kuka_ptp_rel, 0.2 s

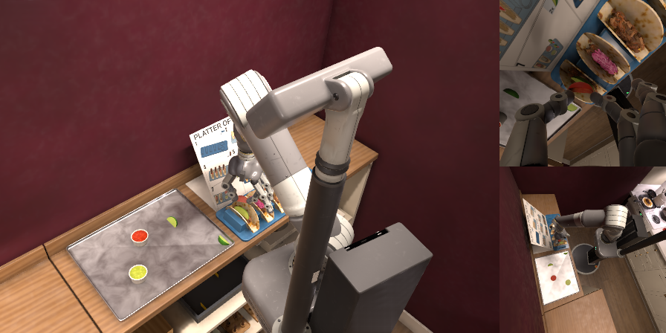R joints -34 34 -46 122 27 52 77, 488 -21 994, -6 6 -100, -64 -77 -1, 27, tips 0 -27 176, 30 94 176, 0 24 178, -30 100 175. Torso joints 863. Base. Camera -422 524 2083, 63 -39 -67, -48 -87 5

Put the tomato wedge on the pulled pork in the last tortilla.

PTP_REL {A1 5.99, A2 3.20, A3 -2.30, A4 -2.80, A5 2.59, A6 3.89, A7 3.79}
GRIP(12.3)
